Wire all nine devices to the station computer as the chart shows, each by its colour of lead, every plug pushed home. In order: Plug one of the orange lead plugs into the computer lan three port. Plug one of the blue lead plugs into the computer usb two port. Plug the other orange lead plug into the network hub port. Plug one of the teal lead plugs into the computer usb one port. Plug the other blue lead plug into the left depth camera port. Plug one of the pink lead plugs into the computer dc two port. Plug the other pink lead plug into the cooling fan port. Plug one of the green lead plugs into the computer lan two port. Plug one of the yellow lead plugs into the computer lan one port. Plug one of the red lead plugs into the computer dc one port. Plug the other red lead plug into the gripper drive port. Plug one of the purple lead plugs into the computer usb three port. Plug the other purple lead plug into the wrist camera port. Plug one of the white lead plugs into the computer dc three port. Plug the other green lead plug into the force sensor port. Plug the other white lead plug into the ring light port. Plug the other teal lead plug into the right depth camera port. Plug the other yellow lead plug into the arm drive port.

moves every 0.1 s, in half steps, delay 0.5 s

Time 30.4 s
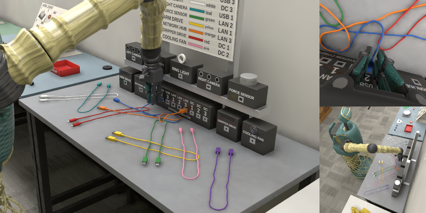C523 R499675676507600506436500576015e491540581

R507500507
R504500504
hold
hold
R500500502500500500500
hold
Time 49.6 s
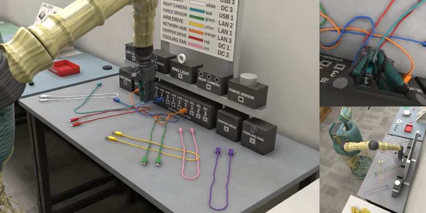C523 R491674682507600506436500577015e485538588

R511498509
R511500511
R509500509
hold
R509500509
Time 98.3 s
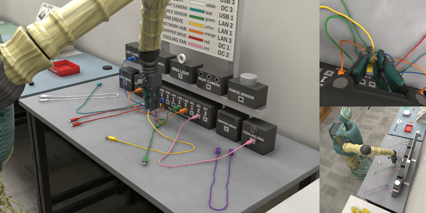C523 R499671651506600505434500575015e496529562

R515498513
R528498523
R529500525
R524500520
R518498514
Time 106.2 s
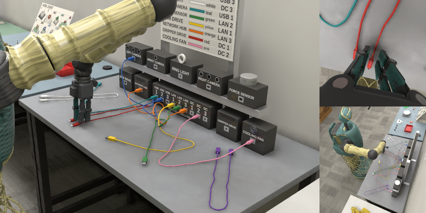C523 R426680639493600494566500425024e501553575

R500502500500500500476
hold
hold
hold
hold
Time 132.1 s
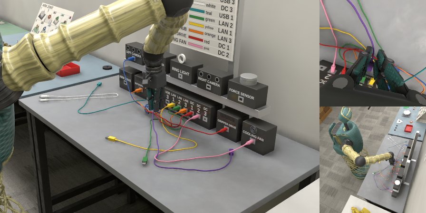C523 R500666641506600506428500569015e511541535

R507516507
R504504500
hold
hold
R518500514
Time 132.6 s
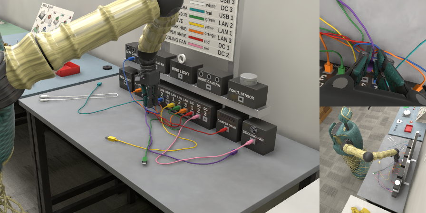C523 R496673662507600505436500576015e506546559

R535500529e503520512
R533500529e505524512
R524500520
R517498512
R511498511
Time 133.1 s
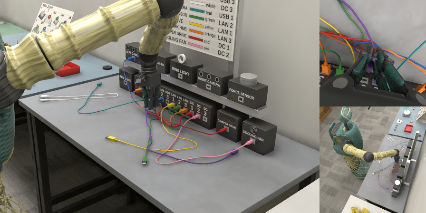C523 R497674662507600506436500577015e506548561

R507500509
hold
hold
hold
hold
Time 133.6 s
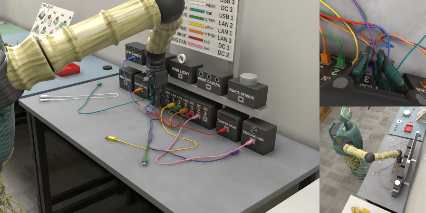C523 R504674668507600506436500577015e507552563

R505500506
R507500507
R509500509
R511500509
R511500511
hold
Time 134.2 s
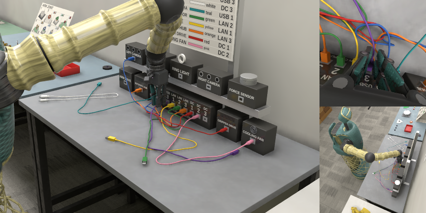C523 R504674668507600505436500577015e506552564

R507500507
hold
R502500504
R500500502
R500500500
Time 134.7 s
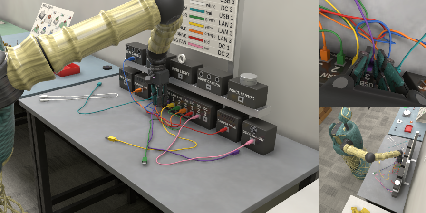C523 R506674669506600505436500577015e506553564

hold
hold
R500500502500500500511
hold
R498500500
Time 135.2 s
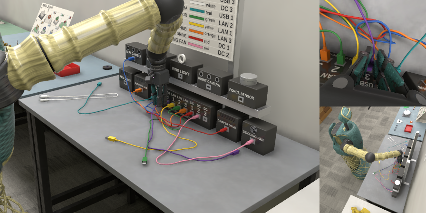C523 R506674669507600506436500577015e506552564

hold
R493488495
R485472487
R469462469e501468470
R450464443498502500500e503460453
R466476421498502502500
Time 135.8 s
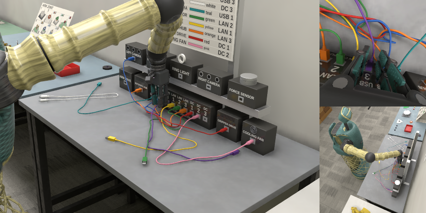C523 R506674669507600506436500577026e506552564

R511488410498502502500
R551498408498502502500e525496411
R570502413496502504500e529510407
R576502416e525512411
R576502420e521512413
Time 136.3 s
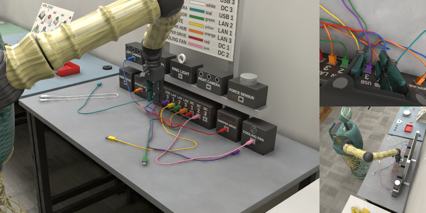C523 R499667662507600506436500577026e506545558

R576504420498502500500e520516416
R576504420e514514418
R578504418498502502500e510516421
R576502420498502502500e508518423
R576502420e507520425
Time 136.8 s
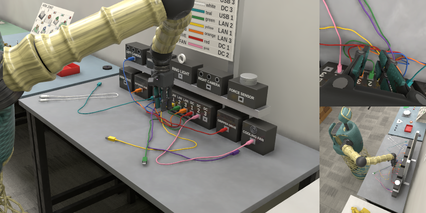C523 R511666639505600504437499578026e512544535

R576502420498502500500e505522427
R576506420496502500500e503524431
R577508422e502524438
R569520429498502500500e501524450
R558534440498502502500e502526464
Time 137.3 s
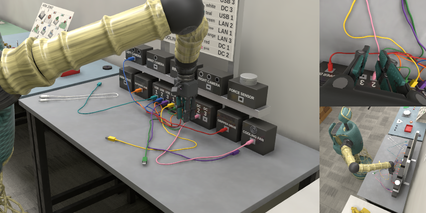C523 R532667616503600504439499579026e516548512

R540542458e506530481
R522538478
R507524491
R500508498
hold
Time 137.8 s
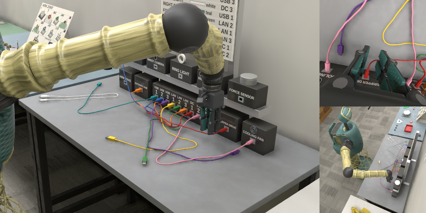C523 R551669597503600502440500580026e517555493

hold
hold
hold
R498498502
hold
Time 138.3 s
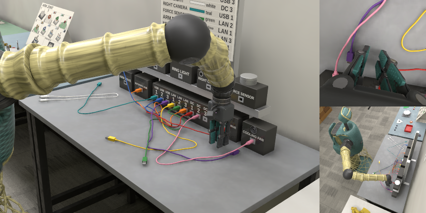C523 R559678588501600501440500580026e518560491

R498500502
hold
hold
R509484487500500500530
R523472470500498500500
R535472452
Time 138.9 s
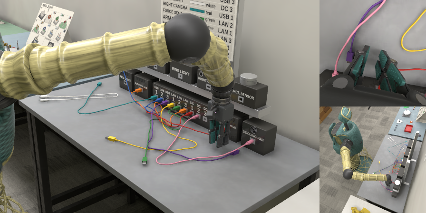C523 R559678588502600501440500580026e518560491

R541484446500496500500e493512454
R532504461
R516522480
R504520496
hold
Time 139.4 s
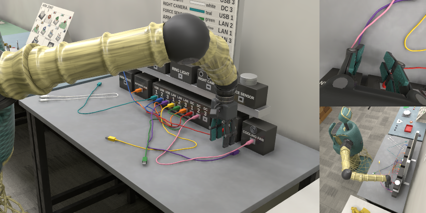C523 R561675585502600502440500580052e517559488

R498496500500498498500
hold
R498500500500500500500
R498502502500500500470
R498510502
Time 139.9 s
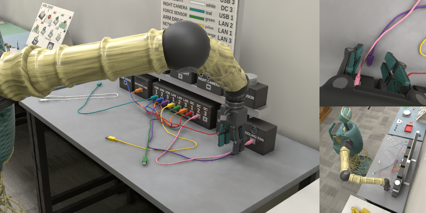C523 R568677577501600502438500578056e517562482

R498516500500502500500
R498514498
hold
R498500500
R498500500
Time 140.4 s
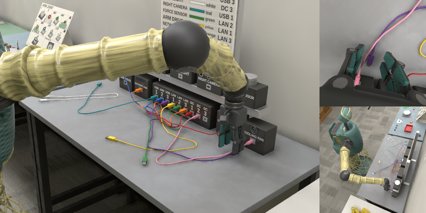C523 R568677577502600502437500578042e517562482

hold
R500502500
R498506500
R498510500
R498514500
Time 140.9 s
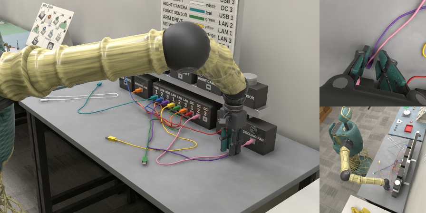C523 R568680576502600502438500579026e517563483

R500516502
R500512502
R498506500
hold
R498502500500500500490
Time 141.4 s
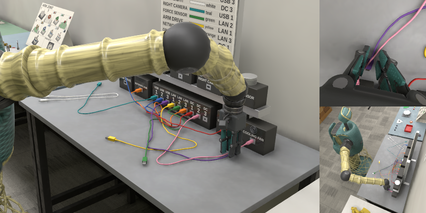C523 R567682576502600502438500579026e518563483

R498502500500500500490
R498502500500500500490
R498502500500500500491
R498502500500500500492
R498502500500500500492e502510496
R498502500500500500492e502510496
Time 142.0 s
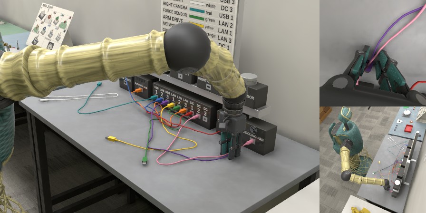C523 R568684577502600502438500579026e518564485

R498502500500500500492e500504498
Re500500502
hold
hold
hold
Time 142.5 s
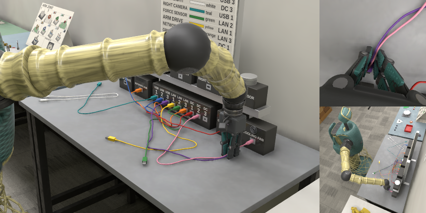C523 R568684576502600501438500579015e518564484

hold
R498500500500500500527
R498498500
R500486500
R500470500
R498458502
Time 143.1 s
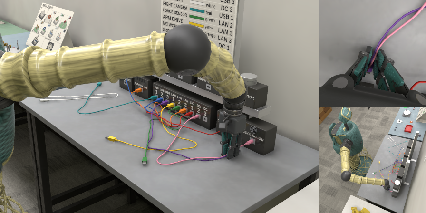C523 R568684576502600502438500579015e518564484

R494454505500500500485
R485464514
R479478526e499490508
R471494535e504496520
R469506535
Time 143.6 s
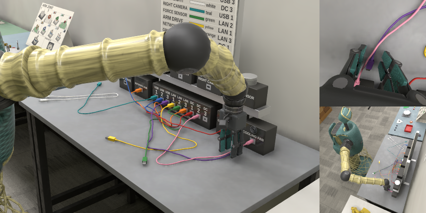C523 R568680576502600502438500579042e517563483

R475516529
R482524520
R491522511
R494516505
hold
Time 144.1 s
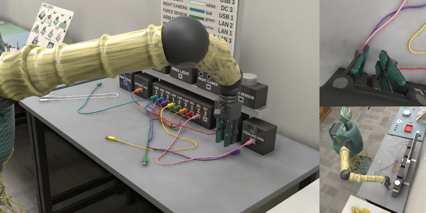C523 R563674582502600502438500579027e517560484

R498500500
hold
hold
R509502491
R518504480
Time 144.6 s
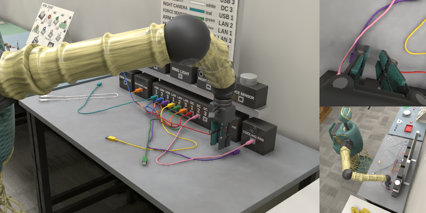C523 R559679586502600501438500579027e518560490

R523504474e500514480
R523502474
R521500474
R518498480
R513498485
R509502489
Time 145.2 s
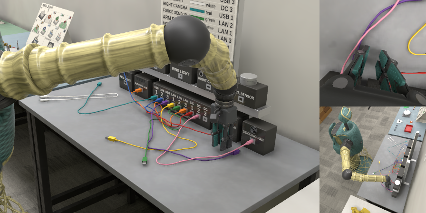C523 R561679585502600502438500579027e518560488

R505506493
R502510498
R500514500
R498516502
R498512500
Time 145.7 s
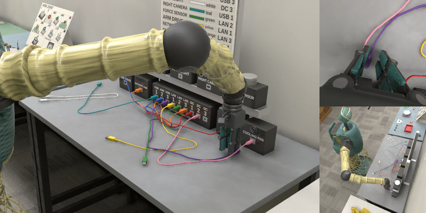C523 R567680578502600502438500579027e518563484

R498506500
R498506500500500500473
hold
hold
hold
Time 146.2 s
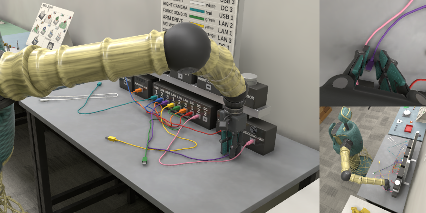C523 R568683577502600502438500579027e518564485

hold
hold
R492478503e497498490
R481452508e492486483
R463424516e486468477
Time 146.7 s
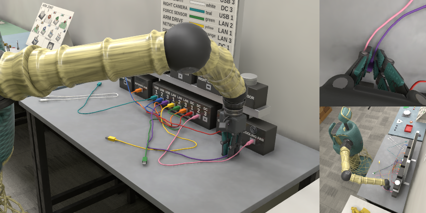C523 R568684577502600502438500579015e518564485

R446408524e484460482
R431412537e485458493
R420428548e489458511
R418448565498498502500e495460535
R419460578e500462556
R422470588e501462572
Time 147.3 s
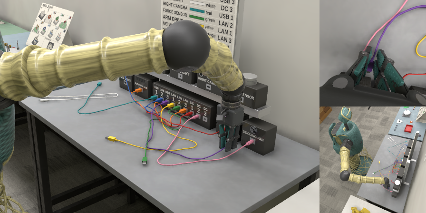C523 R564675579502600502438500579015e516560482

R425474592e500466578
R427478594500498500500e498470585
R429480594e497472587
R431480595e493472589
R431480595e491476589
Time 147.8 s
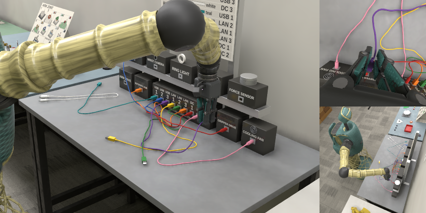C523 R544657593502600501438500578015e514549487

R429480596e487478590
R429480596e485480590
R429480596e481484590
R431480595502498500500e477486591
R431480593e475488589
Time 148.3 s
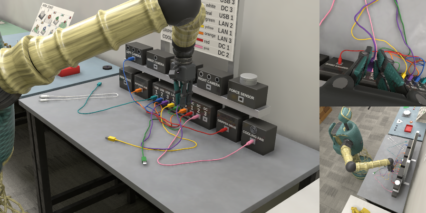C523 R525651619502600501437501578015e513540510

R431480593e471488589
R431482593e467492592
R433482595e465496590
R439482591e466500584
R450486579e469504573
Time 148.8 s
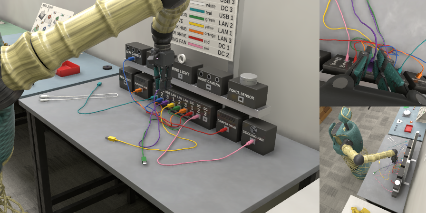C523 R506646645502600501437501577015e508535536

R472494559
R494500539
R504500520
hold
R498500500500498500500
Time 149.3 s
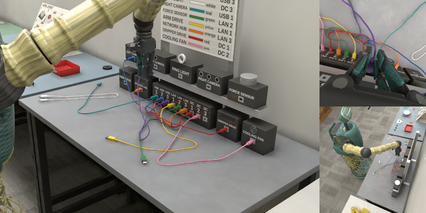C523 R488641670502600501436501577015e499533561

hold
R500500500
hold
hold
R500500498
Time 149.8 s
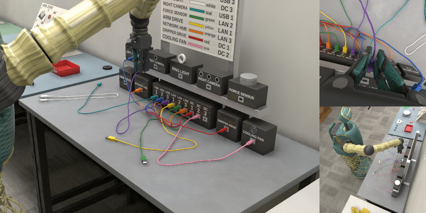C523 R485640680502600502436500577015e495535569

R500500498
hold
hold
hold
R515498513
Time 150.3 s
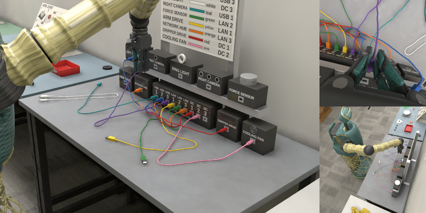C523 R485640680502600502436500577015e495535569

R530498523
R531500525
R524500520e503516510
R516498515
R513498511
R509500509
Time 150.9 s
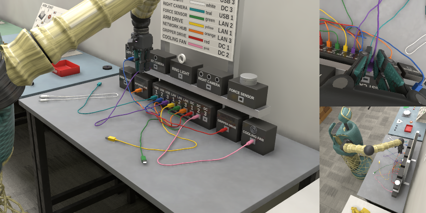C523 R487640681502600501436500577015e495535570

hold
hold
R507500505
R511500509
hold
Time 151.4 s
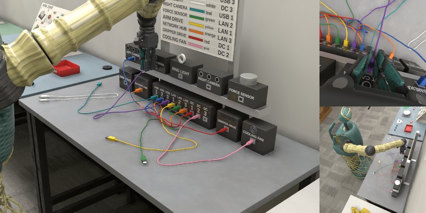C523 R492640685501600501436500577015e496539573

R511500509
R509500507
R509500509
hold
hold
R507500505
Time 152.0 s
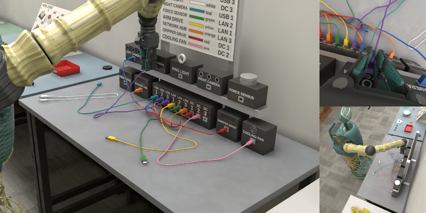C523 R493640686501600501436500577015e496539573

R504500504
R502500502
hold
hold
R500500500500500500500
hold
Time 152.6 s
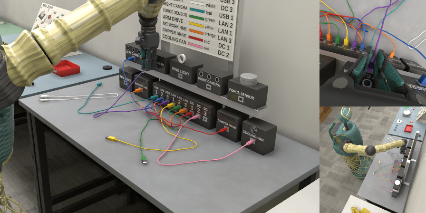C523 R493640686501600500436500577015e495540574

hold
hold
R500500500500500500511
hold
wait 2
R496492498
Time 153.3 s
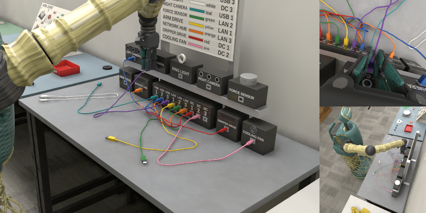C523 R493640686501600501435500576015e495539573

R489472493
R474460481502490498500
R450468463502468498500e506474461
R430486459502452500500e511486465
R421506476500446500500e505498487
R415520498500444500500e499510514
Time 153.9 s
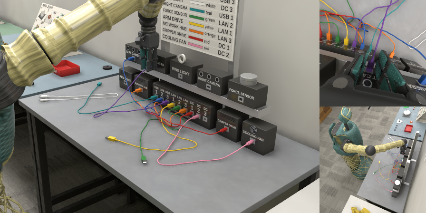C523 R493640686501600501435500576026e495539573

R413530517500444500500e495520533
R414534525500444500500e490524543
R412538527500444500500e487528550
R412538527502444502500e487530548
R410538527502444502500e485532550
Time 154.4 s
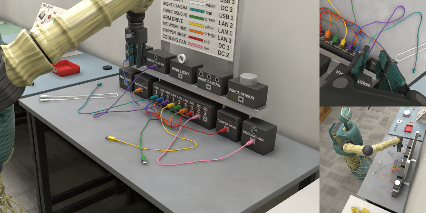C523 R479634679502600503415500553026e496533566

R412536527502444500500e481534552
R412536529502444500500e479536554
R412536529502446502500e477538555
R412536529502444502500e475540555
R414538527500444502500e473542555
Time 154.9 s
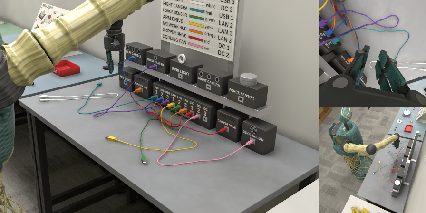C523 R455643685500600505400500502026e493540578

R412536527500444502500e469542555
R412536527502444502500e467544554
R412536529502446502500e463546554
R412536529502446502500e459546554
R412538527502444502500e457544553
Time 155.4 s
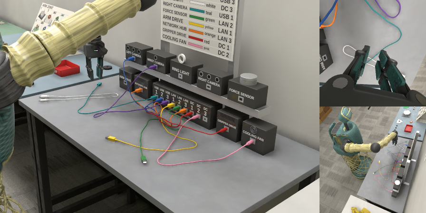C523 R434652692498600505410500456026e487549592

R412536527502444502530e453546553
R412536527500444502500e451550551
R414536527500446502500e447550550
R422532526502452502500e448542543
R436526521502460502500e455534535
